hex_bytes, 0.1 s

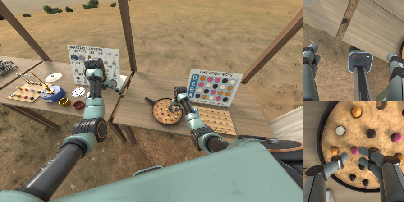R 193 733 463, 0 100 0, -98 0 18, 19, tips 0 -18 146, 12 17 147, -12 17 147. L -282 526 447, 0 100 0, 97 0 24, 126, tips 0 75 145, 12 -74 147, -12 -74 147. Base. Camera 793, 0 79 61, 100 0 0

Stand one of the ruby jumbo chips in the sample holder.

802804841800800800DB7800800800800800800800800800800800800800800800000800800800800800800800800800800800800
